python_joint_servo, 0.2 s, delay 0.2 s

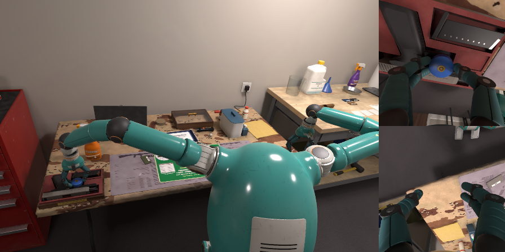R joints 124 107 -89 132 107 -86 -40, 371 -326 191, 0 0 -100, 0 100 0, 76, tips 0 -47 146, 12 46 147, -12 46 147. L joints 67 120 -108 63 -27 56 -129, 185 788 67, 0 1 -100, 43 -90 -1, 42, tips 0 30 145, 12 -29 146, -12 -29 147. Torso joints 385. Base. Camera -628 358 943, 84 -7 -54, -2 -100 9
right.servo_j([2.165, 1.863, -1.546, 2.297, 1.862, -1.499, -0.690])
right.gripper.move(0.076)
right.move_thumb(0.000, -0.047, 0.146)
right.move_index(0.012, 0.046, 0.147)
right.move_middle(-0.012, 0.046, 0.147)
left.servo_j([1.165, 2.090, -1.892, 1.108, -0.466, 0.981, -2.253])
left.gripper.move(0.042)
left.move_thumb(0.000, 0.030, 0.145)
left.move_index(0.012, -0.029, 0.146)
left.move_middle(-0.012, -0.029, 0.147)
torso.move(0.385)
base.move(0.000, 0.000, 0.000)

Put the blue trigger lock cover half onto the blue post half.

right.move_thumb(0.000, -0.047, 0.145)
right.move_index(0.012, 0.045, 0.147)
left.servo_j([1.161, 2.112, -1.865, 1.113, -0.488, 1.004, -2.242])
left.gripper.move(0.056)
left.move_thumb(0.000, 0.037, 0.145)
left.move_index(0.012, -0.036, 0.146)
left.move_middle(-0.012, -0.036, 0.147)
